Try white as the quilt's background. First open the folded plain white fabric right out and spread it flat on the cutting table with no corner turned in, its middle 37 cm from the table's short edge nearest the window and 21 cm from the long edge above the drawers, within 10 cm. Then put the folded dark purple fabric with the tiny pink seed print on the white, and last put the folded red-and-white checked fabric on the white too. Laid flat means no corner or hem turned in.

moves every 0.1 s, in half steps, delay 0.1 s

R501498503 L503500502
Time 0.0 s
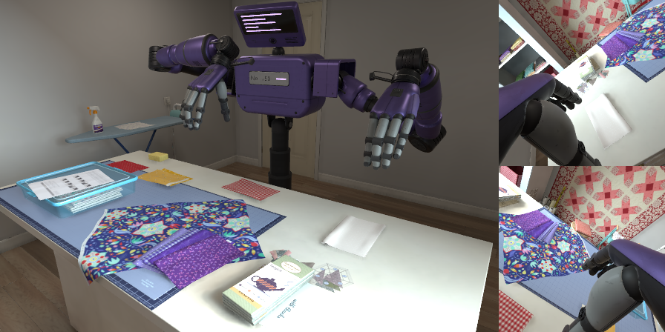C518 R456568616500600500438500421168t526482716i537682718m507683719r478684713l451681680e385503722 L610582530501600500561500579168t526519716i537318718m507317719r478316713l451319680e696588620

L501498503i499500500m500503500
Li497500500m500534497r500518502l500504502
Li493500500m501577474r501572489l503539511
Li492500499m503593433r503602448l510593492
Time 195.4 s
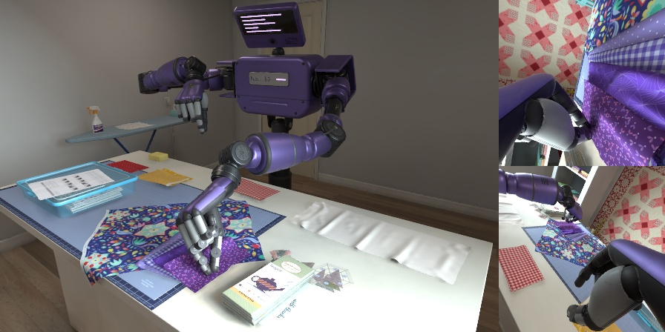C518 R440583655514598489482492402025t526546718i537618720m503576629r482570616l462568605e349538780 L469637452525581447587505549000t526427717i531408720m511422611r482427599l461427589e577579583

L504468505r500498499
L505470503r499499499
L508472503t502487496i501515495m500500501r499500501l501500501
L508476503m500501504r500501503l502501503
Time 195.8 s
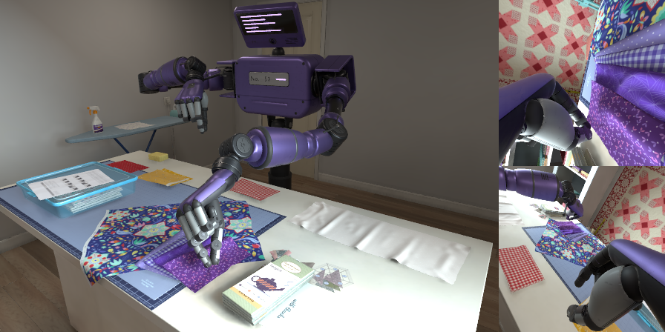C518 R440583655514598489482492402025t526546718i537618720m502576629r482570616l462568605e349538780 L470631452525581447587505549000t526427717i531408720m511421610r482425598l461427589e578577582

L505484503t501488496i500513495m500502506r500502504l502502504
Lt501494498i500506497m500499498r500498497l500499498
Lt501495498i500505498m500499496r500499496l499499497
Lt502494498i502507498m500499495r500499496l499499496
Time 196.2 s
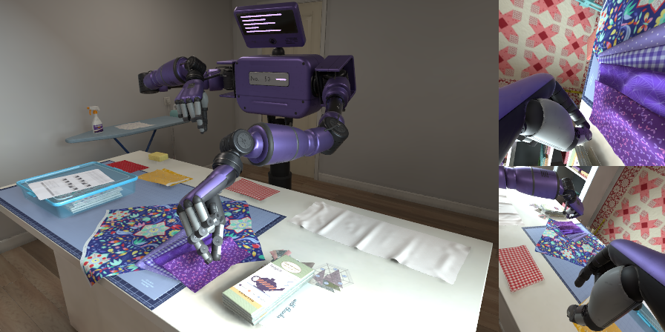C518 R440583655514598489482492402025t526546718i537618720m503576629r482570616l462568605e349538780 L470628452525582448587505549000t525428718i529407720m511421612r482425599l461427590e579576582

Lt501498499i501504499m500499495r500498496l499499497
L501500506499502502500t501498499m500500501r500500501l501500501
L505516510499506502500t501498499i500503499m500502506r500502505l502502505
L509530515497510501500m500502509r501503507l502503507
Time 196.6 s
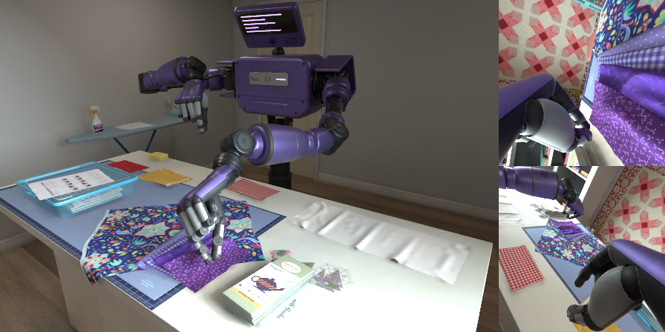C518 R440583655514598489482492402025t526546718i537618720m502576629r482570616l462568605e349538780 L470628453524581447588506548000t525429717i529407720m511421609r483425597l461427588e579576582

L512538518496512502500m500501507r501502506l501502505
L509530515498510503500t501498499i501503499l501501503
L507516507m500501502r500500502
L501502503502502501500l500500501
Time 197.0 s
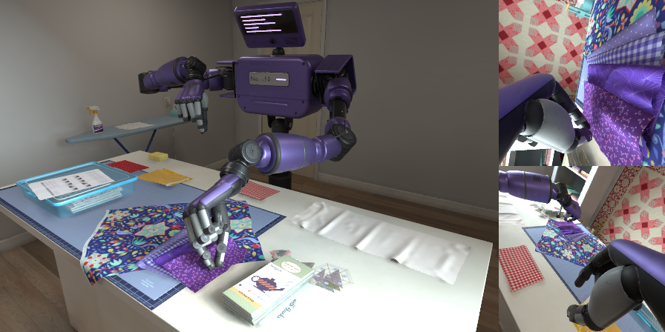C518 R440583655514598489482492402025t526546718i537618720m502576629r482570616l462568605e349538780 L471636455519580443591508541000t525429717i529407720m511423617r484427604l462430595e587583582

Li500502499m500500501r499500501l500500501
hold
L502498504m500500501
L502502504l501500500
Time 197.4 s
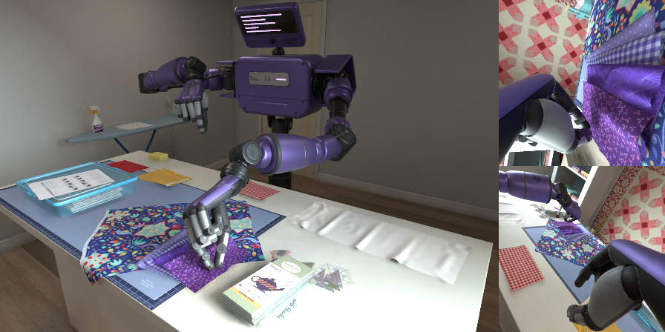C518 R440583655514598489482492402025t526546718i537618720m502576629r482570616l462568605e349538780 L471636455518581444591508541000t525429717i529407720m511423619r483427605l462430596e587583582

L502504504
L502506504
L502504504
L501504503
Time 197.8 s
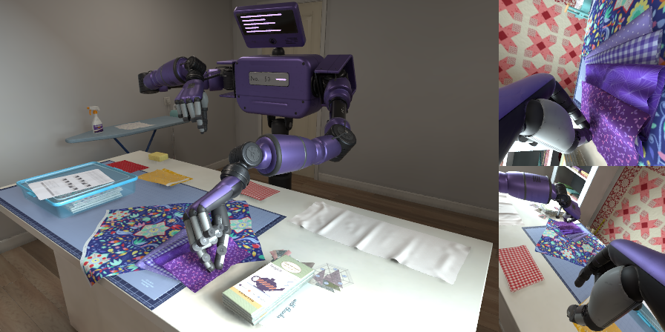C518 R440583655514598489482492402025t526546718i537618720m502576629r482570616l462568605e349538780 L471637455519581444591507541000t525429717i529407720m511423619r483427605l462430596e587583583

L501504503t502491497i502512497m500500501r500501501l501500501
L501506503t503479493i504523492m500500499r499500500l501500500
L502496504t504470488i506532487m500499496r500499497l500499497
Rr501500500 Lt504470489i505531487m500500495r500499495l501499496
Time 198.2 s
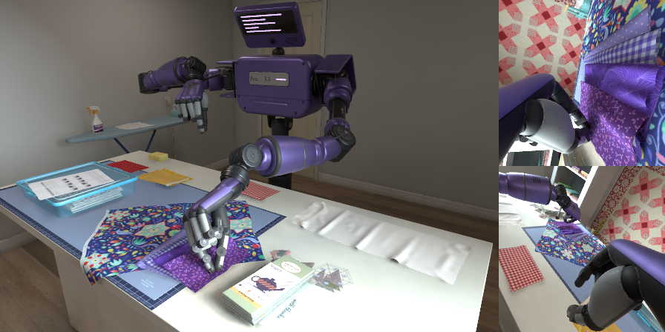C518 R440583655514598489482492402025t526546718i537618720m502576629r482570616l462568605e349538780 L471638455518581444591508541000t526428717i530409720m511423619r483428606l462430596e587584583

L503498502m500500495r500499495l501499496
R501498503 Lt505470489m500499495r499499496l500499497
Li506531487r499498497l500499497
Rr499500500 Lm500499497r499498497l500499498
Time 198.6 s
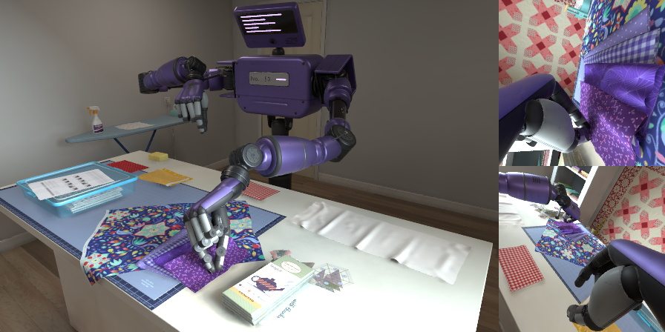C518 R440583655514598489482492402025t526546718i537618720m503576629r483570616l463568604e349538780 L471638455518581444591508541000t525428717i529409720m511422612r483426600l462428591e587584583

Lt505470489i506532487
Lm500499499
L502498501
L501500503498500499500t504473490i505528489r500499499l501499499
L501502503t504480493i504522492m500499498r500498498l500499499
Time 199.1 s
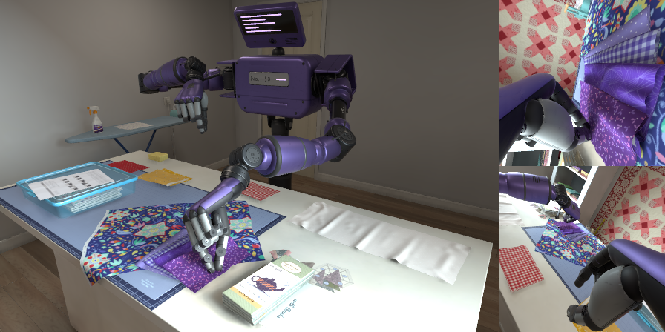C518 R440583655514598489482492402025t526546718i537618720m502576629r482570616l462568605e349538780 L471638455518581444591507541000t525428717i529409720m511421610r482425598l461427589e587584583

L502504504t503486496i503516495l500499499
L508504498t503484495i503518494m500500499r499499499
L514506493t503480493i503521492m500501501
L522506488t504476492i504524491r500501501l501501501
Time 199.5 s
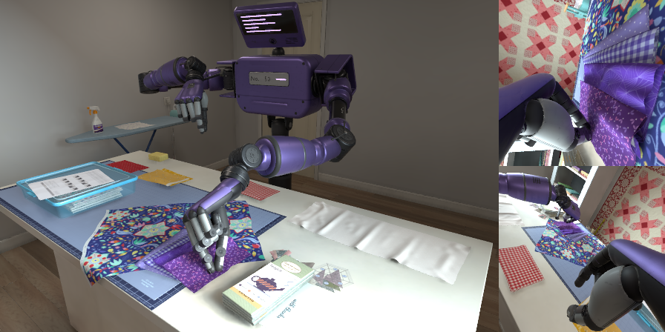C518 R440583655514598489482492402025t526546718i537618720m502576629r482570616l462568605e349538780 L471638455519580443591507541000t525428718i529409720m511420608r482424597l461426588e587584583

L523504486t505473490i505527489
L525506488t505471489i506530488
L525506488t505469488i506532487
L526506486i506532487l501500500
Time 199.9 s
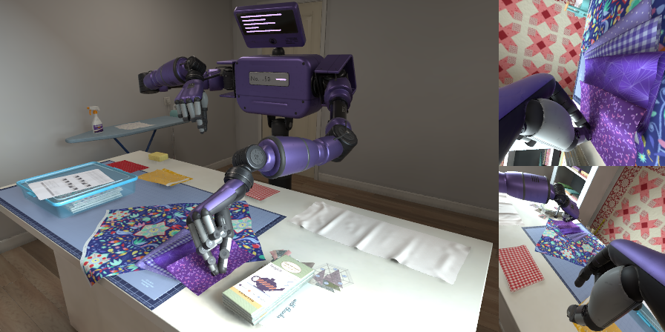C518 R440583655514598489482492402025t526546718i537618720m502576629r482570616l462568605e349538780 L475639452519580443591508540000t524428717i529409720m511421609r482425598l461427589e588584582

L524506485
L524504485
L523506486
L520506491
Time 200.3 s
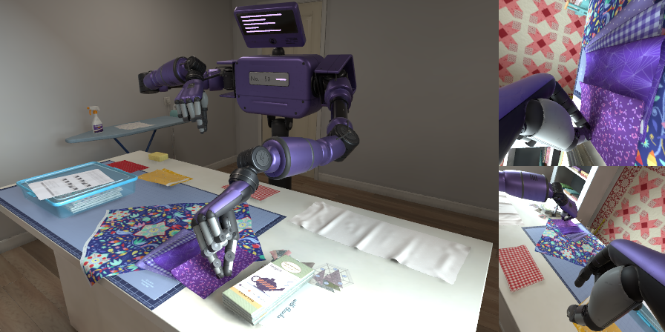C518 R440583655514598489482492402025t526546718i537618720m502576629r482570616l462568605e349538780 L478639449519580443591508540000t524427717i529409720m511421609r482425598l461427589e590583582

hold
L506506502501500498500
hold
hold
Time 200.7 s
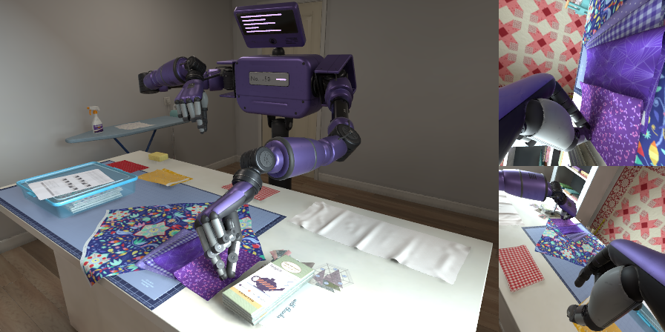C518 R440583655514598489482492402025t526546718i537618720m502576629r482570616l462568605e349538780 L480639448518580443591508540000t524427717i529409720m511421609r482425598l461427589e591583582

L511506498
L516504494
L517502492
L516498494
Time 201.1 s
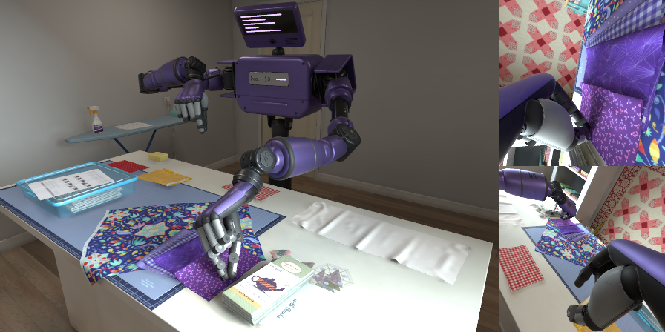C518 R440583655514598489482492402025t526546718i537618720m502576629r482570616l462568605e349538780 L481639447519580443591507540000t524427717i529409720m511421609r482425598l461427589e591583582

L512488496
L507478500
R503498502 L503468502t505472489i506529488
L503470502t505469488i506532487
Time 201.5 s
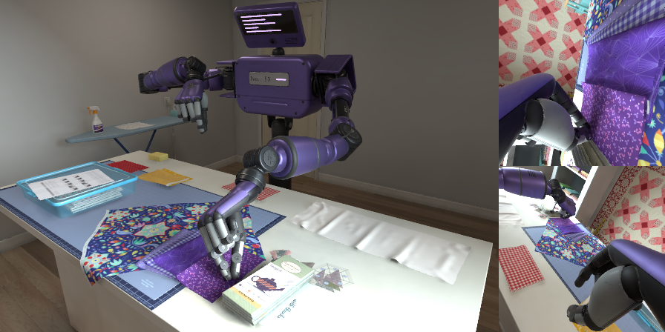C518 R440583655514598489482492402025t526546718i537618720m502576629r482570616l462568605e349538780 L483637446519580444591507540000t524428717i529409720m511421609r482425598l461427589e592582581

L503482502
Lt503491498i502510497m500500501
Lt502494499i501506498m500501506r500502504l502502504
Lt503496499i501504498m500502509r500503507l502503507
